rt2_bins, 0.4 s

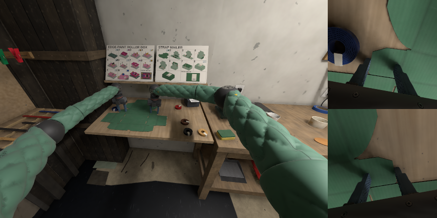R 965 -43 14, 1 6 -100, -24 -97 -6, 51. L 1034 239 14, -1 -6 -100, -24 -97 6, 50. Base. Head -8 31. Camera 156 -11 540, 84 -12 -52, -14 -99 0

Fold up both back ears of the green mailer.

0 101 134 130 128 128 128 139 100 134 130 128 128 128 141 128 128 128 128 128
